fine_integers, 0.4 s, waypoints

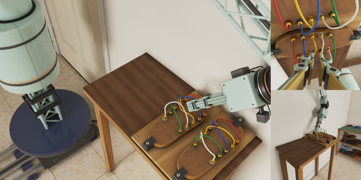R 287 -772 124, -15 61 -78, -94 15 29, 10. Base. Camera -177 -1022 760, 42 50 -75, 76 -65 0
28685,-77217,12378,-16692,21668,8723,952,0,0,0

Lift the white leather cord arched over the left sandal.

29092,-76220,10618,-16744,21665,8692,977,10,0,3
